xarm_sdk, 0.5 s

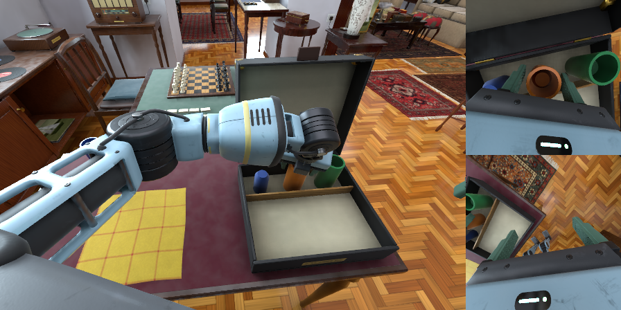R 440 -349 1055, 15 -7 -99, -34 -94 1, 110. L 590 -63 891, 38 -3 -92, -8 -100 0, 67. Base. Head 15 46. Camera 186 21 1326, 67 18 -72, 26 -97 0
right.set_servo_cartesian([439.7, -348.5, 1054.9, 179.3, -9.5, -19.5])
right.set_gripper_position(850)
left.set_servo_cartesian([590.1, -63.0, 891.2, 179.8, -22.3, -4.3])
left.set_gripper_position(519)
base.move(0.0, 0.0, 0.0)
head.move(14.9, 46.0)

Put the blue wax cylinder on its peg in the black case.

right.set_servo_cartesian([439.8, -348.5, 1055.1, 179.3, -9.5, -19.5])
left.set_servo_cartesian([579.5, -60.6, 917.9, 179.7, -22.3, -4.0])
left.set_gripper_position(584)
base.move(0.1, 0.0, 0.0)
